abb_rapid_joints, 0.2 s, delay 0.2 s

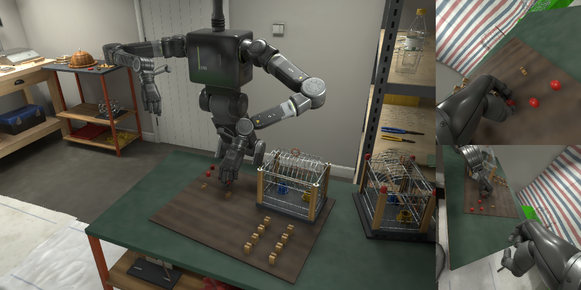R joints 88 47 -90 122 -109 56 -152, 399 -69 224, 0 0 -100, 61 79 0, 4, tips 17 33 106, 18 61 108, 6 43 74, -10 40 66, -22 39 59. L joints 44 64 -75 109 25 -49 65, 443 299 23, 3 0 -100, -100 2 -3, 9, tips 15 -33 124, 24 -55 125, 6 -58 125, -9 -40 63, -21 -39 57. Torso joints 390. Base. Camera 1352 854 757, -74 -48 -47, -53 85 -4
T_ROB_R: MoveAbsJ [87.9,47.0,-90.0,122.2,-108.7,55.6,-151.6], vmax, fine, tool0;
T_ROB_R: g_MoveTo 4.2;
T_ROB_R: Set_thumb [17.5,33.2,105.9];
T_ROB_R: Set_index [18.3,61.5,107.9];
T_ROB_R: Set_middle [6.0,43.3,74.0];
T_ROB_R: Set_ring [-9.9,40.5,66.2];
T_ROB_R: Set_little [-21.8,39.0,59.5];
T_ROB_L: MoveAbsJ [43.9,64.3,-74.7,109.3,25.2,-48.7,65.1], vmax, fine, tool0;
T_ROB_L: g_MoveTo 8.8;
T_ROB_L: Set_thumb [14.9,-33.0,124.1];
T_ROB_L: Set_index [24.0,-55.1,125.5];
T_ROB_L: Set_middle [6.1,-58.3,125.1];
T_ROB_L: Set_ring [-9.5,-39.9,62.9];
T_ROB_L: Set_little [-21.0,-39.1,56.8];
Set_torso [389.6];
Set_base [0.0,0.0,0.0];

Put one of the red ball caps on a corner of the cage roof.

T_ROB_R: g_MoveTo 3.9;
T_ROB_R: Set_thumb [17.5,33.3,105.9];
T_ROB_R: Set_index [18.5,60.5,107.8];
T_ROB_R: Set_middle [6.0,43.4,73.7];
T_ROB_R: Set_little [-21.6,39.0,59.6];
T_ROB_L: MoveAbsJ [47.4,67.4,-72.8,113.7,31.1,-52.5,62.4], vmax, fine, tool0;
T_ROB_L: g_MoveTo 0.0;
T_ROB_L: Set_thumb [16.5,-46.7,119.8];
T_ROB_L: Set_index [21.8,-47.1,122.6];
T_ROB_L: Set_middle [5.9,-51.3,122.1];
T_ROB_L: Set_ring [-9.5,-40.1,59.5];
T_ROB_L: Set_little [-20.7,-39.5,53.6];
Set_base [0.1,0.3,0.0];
